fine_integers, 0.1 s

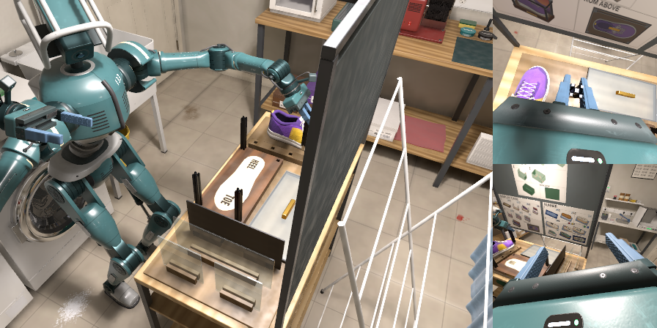R 331 -297 493, 96 27 -8, 28 -90 34, 110. L 703 338 229, 67 0 -75, 0 -100 -1, 18. Base. Camera 961 -726 1028, -31 66 -69, 89 45 2
33143,-29697,49274,21668,6918,20907,11000,70266,33831,22924,-29294,32,-11188,1757,0,0,0

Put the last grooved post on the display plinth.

33118,-29687,49274,21670,6922,20907,11000,66185,31273,23247,-29376,-10,-11222,24,-6,14,1
